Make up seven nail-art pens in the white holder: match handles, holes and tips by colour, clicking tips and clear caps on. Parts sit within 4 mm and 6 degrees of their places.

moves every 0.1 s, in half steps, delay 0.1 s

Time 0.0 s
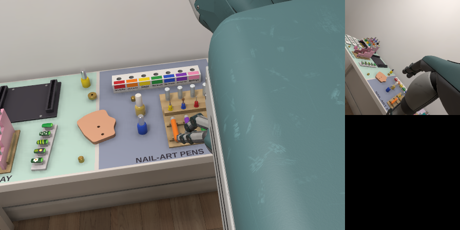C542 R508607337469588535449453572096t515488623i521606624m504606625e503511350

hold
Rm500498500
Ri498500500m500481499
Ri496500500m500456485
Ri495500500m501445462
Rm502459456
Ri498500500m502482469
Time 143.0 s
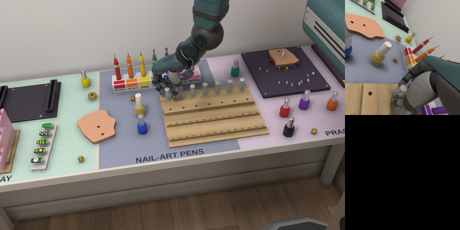C542 R488660446500600500413500550011t515528624i515565625m506543574e531521426

Rt500505500i500495500
hold
Rt500505500i500495500
Rt500504500i500495500
Rt500504500i500495500
Rt500502499i500497499
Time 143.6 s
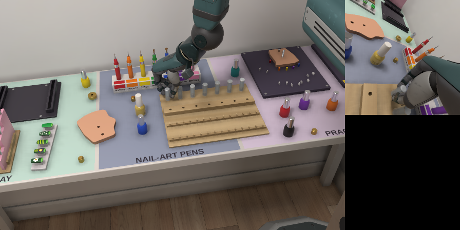C542 R488660446500600500413500550003t515533625i515560626m506543574e531521426

Rt501506498i501494498m500500498
Rt501510496i502491496m501500497
R501490502
R502472503t501511497i501490497m500500497
R514450517500506500500i501490497m500500497
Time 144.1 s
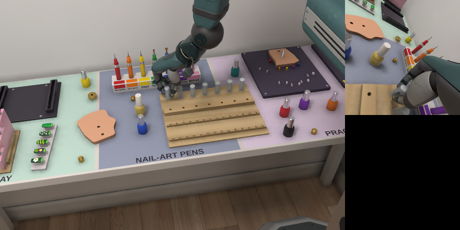C542 R488658447500600500413500550002t515535624i516559625m507544572e531520426

R530430540500512500500m500500497
R543420560500516500500m500500497
R550420570500518500500
R553422575500520500500m500500497
R554426577500520500500
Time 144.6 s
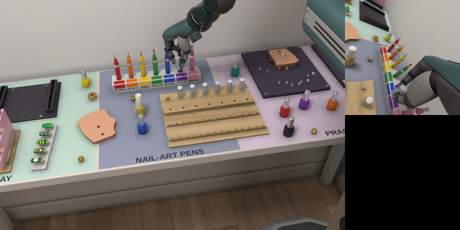C542 R497639459500600500420500560002t515535624i516559625m506544567e540503431

R549444569500518500500m500500497
R536472553500512500500
R522492533499508498500
R511498517m500501498
hold
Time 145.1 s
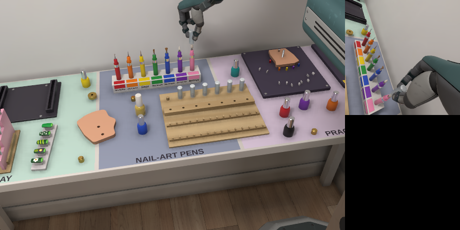C542 R506630473500600499428500570002t515535624i516559625m507544564e550494436

hold
hold
R497508499
R496516498500498500500
R496522498
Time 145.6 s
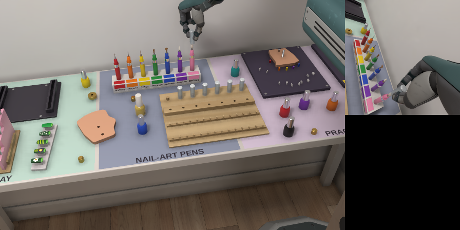C542 R507631473500600500428500570002t515535624i516559625m507545563e550494436

R499526498
R500524500
R500520500
R500516500
R500514500
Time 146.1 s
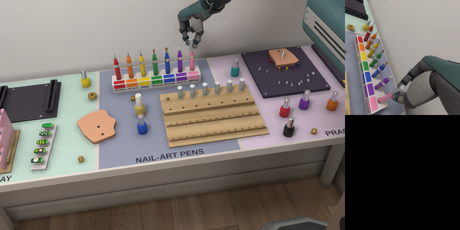C542 R506637473500600500428500569002t515535624i516559625m507545563e548499438

R500514500
R500510500
hold
R502502499
hold
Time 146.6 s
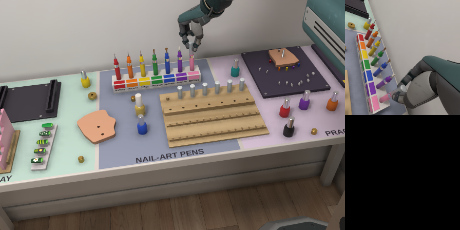C542 R506639473500600500428500569002t515535624i516559625m507545563e547502438

hold
Rt501507498i501492498
Rt500503499i500497499
Rt500499500i500501500
Rt500497500i500503500
Rt500495500i499505500
Rt500496500
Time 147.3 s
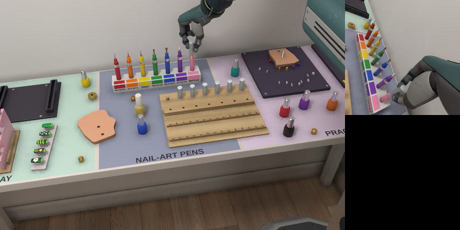C542 R506639473500600500428500569005t515533624i516561626m507545563e547502438

Rm500499503
Ri500501500m500500504
R501496502m500499508
R500480500
R498466497m499501504
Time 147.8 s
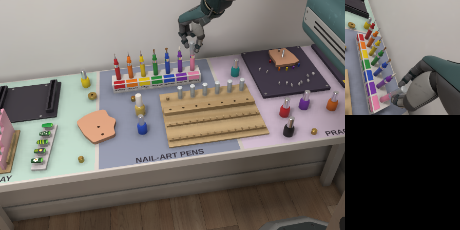C542 R506639473500600500428500569010t515529624i515565626m507544567e547502439

R489470473500494500500m500500502
R480486446500488500500m500500502
R475518427500484500500m500500502
R471548421500482500500m500500502
R472566423500482500500
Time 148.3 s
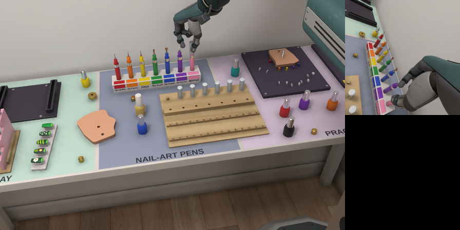C542 R503635463500600500423500564010t515529624i515565626m507544572e545498433

R474566433500484500500m500500502
R482556452500490500500
R488542472498494501500
R495522486
hold
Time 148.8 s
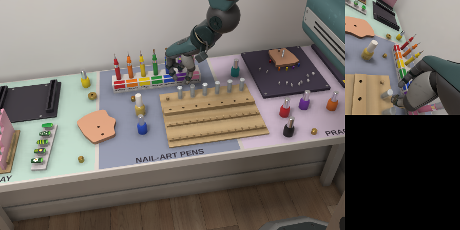C542 R498651449501600500416500554010t515529624i515565626m507544575e535511429

R499500498
R500500500
hold
hold
R500508500
R499518498
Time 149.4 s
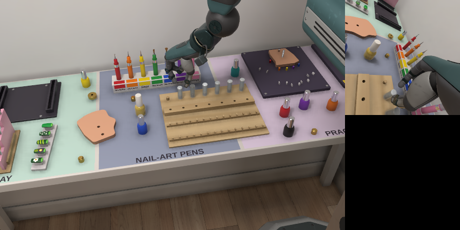C542 R497652448500600500416500554010t515529624i515565626m507544575e535512429

R499528498
R500532500
R502530499
R500520500
R500510500
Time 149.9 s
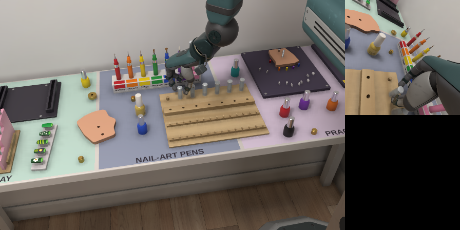C542 R497658448500600500416500554010t515529624i515565626m507544575e533518429

hold
hold
Rt500505500i500494500
hold
Ri501494500
Rt500504500i501493500
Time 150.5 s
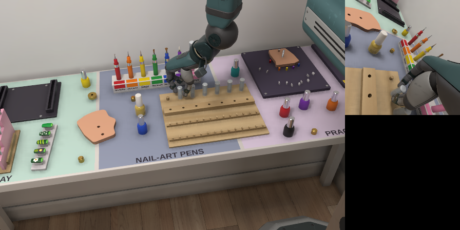C542 R497660448500600500416500554005t515532624i515561626m507544575e533520429

Rt501502500i501496499m500500499
Rt501506498i501493497m500500498
Rt501510496i501490495m500500497
Rt501511496m500500497
R500498500t501511497i502490497m500500497
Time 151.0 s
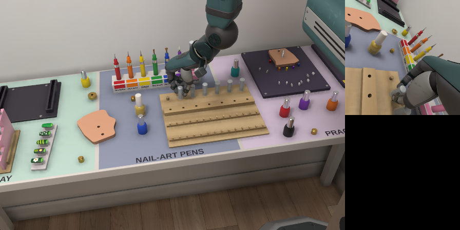C542 R497660448500600500416500554003t515533624i516558625m507544573e533520429

R500484500m500500497
R501464504m500500497
R501440519500502500500m500500497
R503422537500506500500
R503414554500510500500m500500497
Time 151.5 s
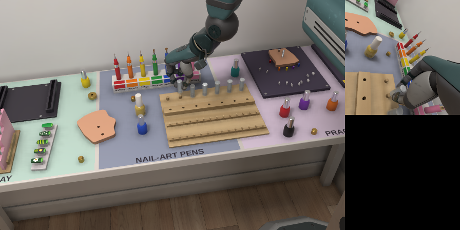C542 R497652449500600500416500555002t515534624i516558626m507544568e535513429

R503416565500512500500
R503422575500514500500
R503434575500514500500m500500497
R503460561500510500500
R502484539500506500500
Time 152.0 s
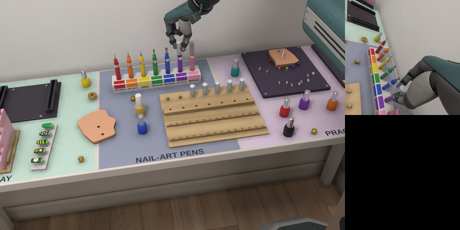C542 R497632466500600500423500564002t515534624i516558626m507544565e545496432

R502498521
hold
hold
R503500501
hold
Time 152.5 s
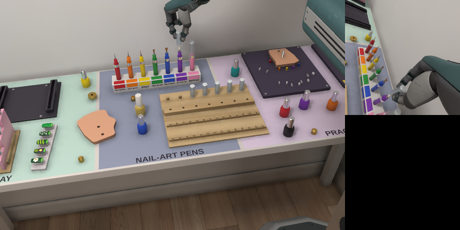C542 R497630472500600500425500566002t515534624i516558626m507544563e547496434

R500500500500500500500
R500504500
R499510498
R499518498
R499524498t502510497m500501500
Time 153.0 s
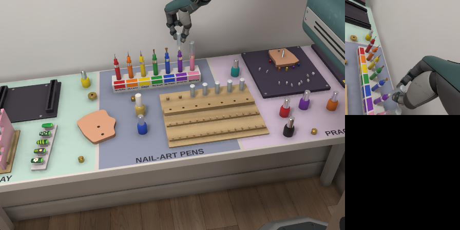C542 R498631472500600500425500566002t515534624i516558626m507544563e547496434

R500526500
R500520500
R500516500
R500516500
R500514500
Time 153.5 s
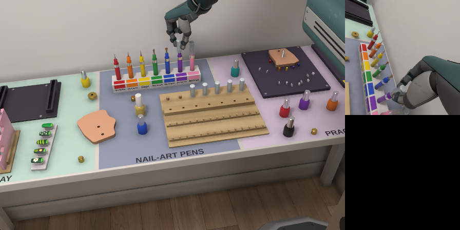C542 R497636471500600500425500566003t515534624i516558626m507545563e545501435

R500512500
R500508500
hold
hold
Rt502508498i501492498
Rt500503499i500497499
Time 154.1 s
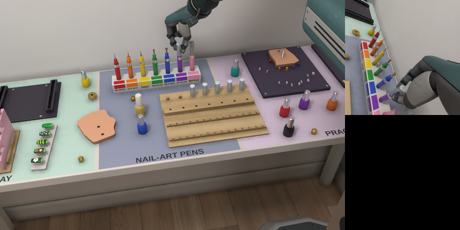C542 R497639472500600500425500566003t515534624i516558626m507545563e544503436

Rt500499500i500501500
Rt500497500i500503500
Rt500495500i500505500
hold
Rt500498500i499504500m500499503
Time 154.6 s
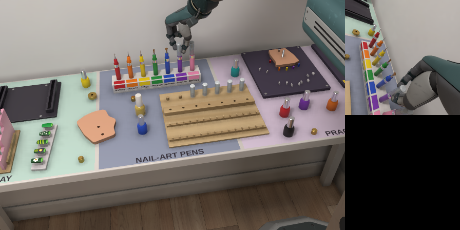C542 R497639471500600500425500566007t515531624i516561626m507545563e544504436

hold
R500496500m500499507
R502480499m500500505
R502464496
R510458476500496500500m499500502
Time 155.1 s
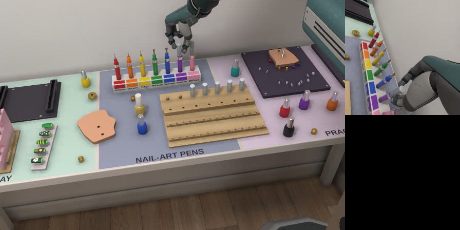C542 R497637471500600500425500566011t515529624i515565626m507544569e544502436

R519468453500494500500m499500502
R524508436500492500500m500500502
R527552429500492500500m500500502
R526576432499492498500m500500502
R523578441499492498500m500500502
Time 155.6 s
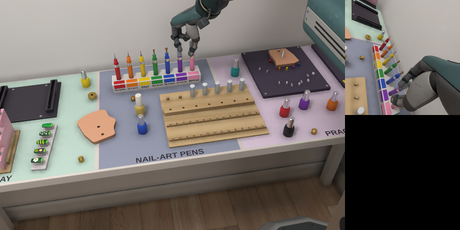C542 R502636459500600500421499562011t515529624i515565626m506544572e543498432

R517566457500494500500
R509550474m500500501
R502526489
R501508497
hold
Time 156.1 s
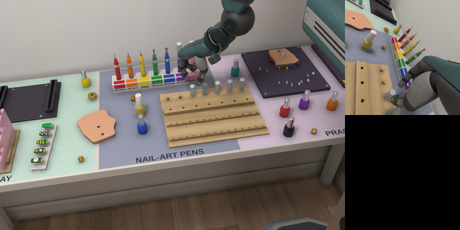C542 R506651450500600500419500558011t515529624i515565626m506544574e537511432

hold
R499508498
R501518497
R501528497
R501532497
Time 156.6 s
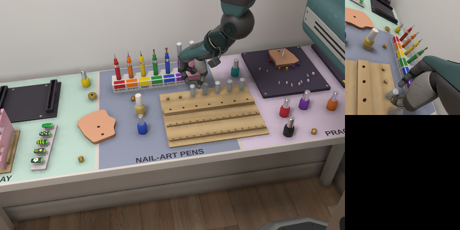C542 R506654449500600500419500558011t515529624i515565626m506544574e537513432

R499528498
R500522500
hold
hold
R500500500
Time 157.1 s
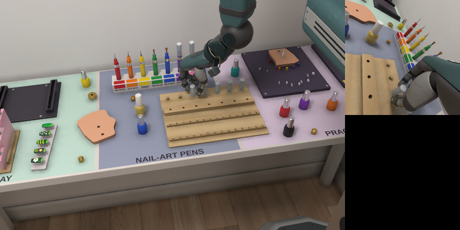C542 R506660449500600500419500558011t515529624i515565626m506544574e535519433

hold
Rt500504500i500493499
hold
Rt500504500
Rt500504500i501496500
Rt499500500i500500501
Rt500504499i500496499m500500499
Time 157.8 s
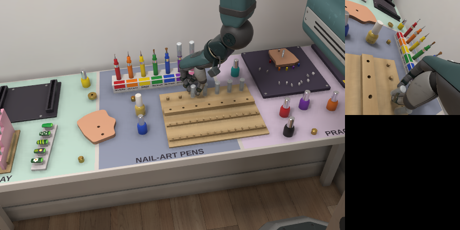C542 R506660449500600500419500558004t515533624i516559625m506544574e535519433

Rt501507498i501492497m500500497
Rt501509497i502490496
R500496500m500500497
R500480500t501510497i501490497m500500497
R498462504m500500497
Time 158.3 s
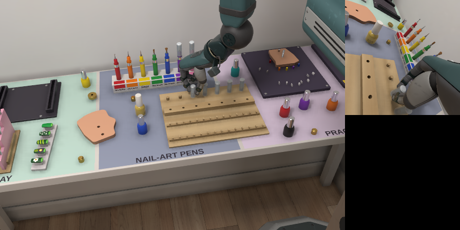C542 R506660449500600500419500558002t515534624i516558625m506544571e535519433

R485438517m500500497
R470420535500502500500
R459414550500504500500m500500497
R454418560500504500500
R448424566500504500500
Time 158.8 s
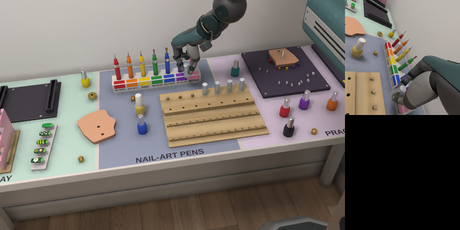C542 R500643455500600500419500559002t515534624i516558625m506544567e540504431

R449436564500504500500m500500497
R460460551
R473486535500502500500
R486498519
hold
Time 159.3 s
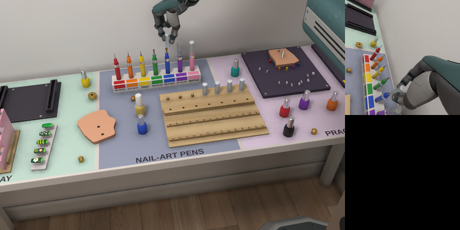C542 R489630470500600500421500562003t515534624i516558625m507544563e544497431

hold
hold
hold
R499508498
R497516499
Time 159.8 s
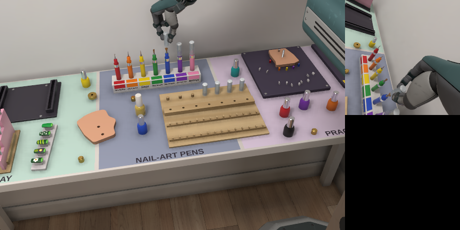C542 R488630470500600500421500562003t515534624i516558625m507544563e544498432

R497524499
R497526499
R500524500
R500518500
R502518499
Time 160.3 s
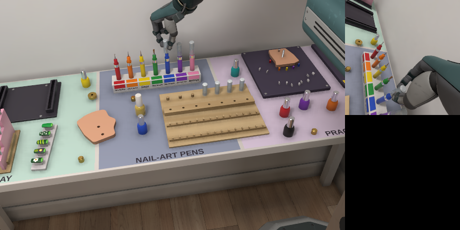C542 R488636470500600500421500562003t515534624i516558625m507544563e542503433

R500516500
R500512500
R500510500
hold
hold
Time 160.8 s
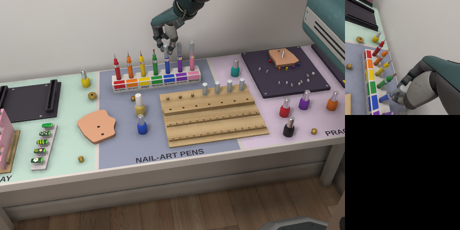C542 R488639470500600500421500562002t515534624i516558625m507544563e541506434

hold
Rt501508498i501493498m500501500
Rt500503499i500498499m500501500
Rt500499500i500501500m500499500
Rt500497500i500503500m500499500
Rt500496500i499504500
hold
Ri499503500m500500502
Ri500502500m500498504
R500496500i500502500m500499507
